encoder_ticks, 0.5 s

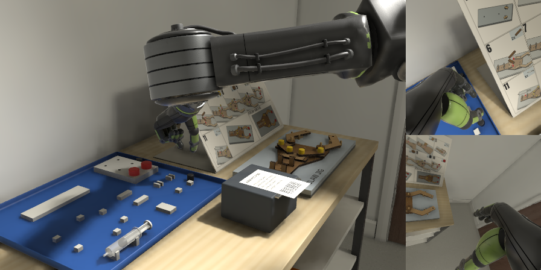R joints 115 46 -76 128 -93 99 -100, 381 -138 362, 0 0 -100, 100 0 0, 96, tips 15 -12 123, 21 106 124, 4 106 125, -13 107 122, -28 104 102. L joints 40 83 -57 107 50 -44 79, 478 427 83, 16 -28 -95, -84 -54 2, 12, tips 15 -27 124, 15 -65 125, 6 -43 74, -10 -40 66, -21 -39 59. Torso joints 417. Base. Camera -465 675 450, 90 -28 -33, -29 -96 0
3359,2576,1185,3504,991,3179,913,96,15,-12,123,21,106,124,4,106,125,-13,107,122,-28,104,102,2507,2995,1396,3270,2615,1542,2942,12,15,-27,124,15,-65,125,6,-43,74,-10,-40,66,-21,-39,59,417,0,0,2048

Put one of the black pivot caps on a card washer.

3361,2577,1186,3504,992,3180,913,96,15,-12,123,21,106,124,4,106,125,-13,107,122,-28,104,102,2575,2884,1387,2946,2781,1649,2756,13,15,-27,124,16,-66,125,6,-44,75,-10,-40,67,-21,-39,60,417,0,0,2048
